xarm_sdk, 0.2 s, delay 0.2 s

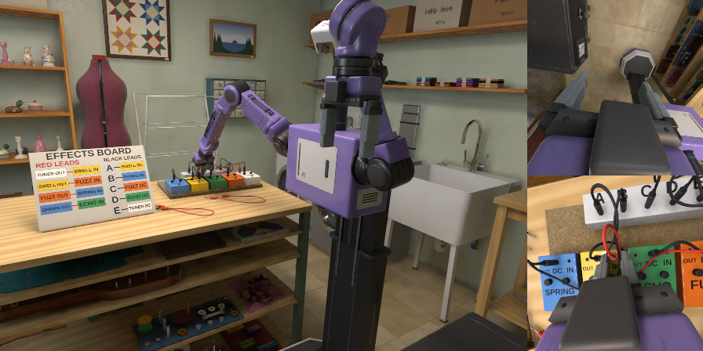R 235 -792 950, 3 -56 -83, -100 -6 0, 23. L 383 394 1304, 0 0 -100, 0 -100 0, 94. Base. Camera 838 865 1413, -49 -83 -26, -86 50 3
right.set_servo_cartesian([235.1, -792.4, 949.5, -179.8, -33.9, -86.9])
right.set_gripper_position(205)
left.set_servo_cartesian([383.0, 393.7, 1304.0, -180.0, 0.0, 0.0])
left.set_gripper_position(850)
base.move(0.0, 0.0, 0.0)

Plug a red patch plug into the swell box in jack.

right.set_servo_cartesian([235.6, -785.1, 958.8, -179.8, -33.8, -86.9])
left.set_servo_cartesian([383.2, 393.7, 1303.6, -180.0, 0.0, 0.0])
